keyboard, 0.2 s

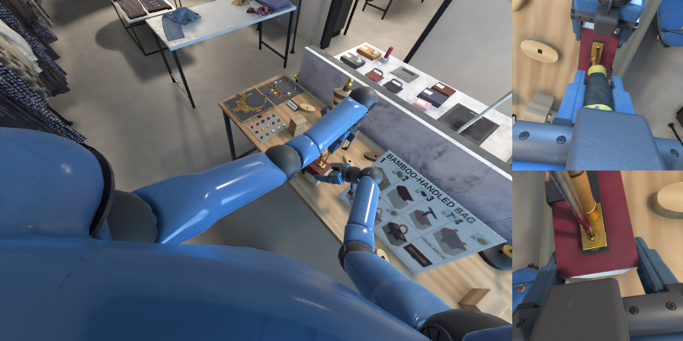R 320 777 443, -48 71 51, 73 0 68, 83. L 311 596 455, 0 100 0, -73 0 -68, 31. Base. Head 18 60. Camera 1719, 0 87 50, 100 0 0

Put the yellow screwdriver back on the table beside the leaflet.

R> x5 L> x30
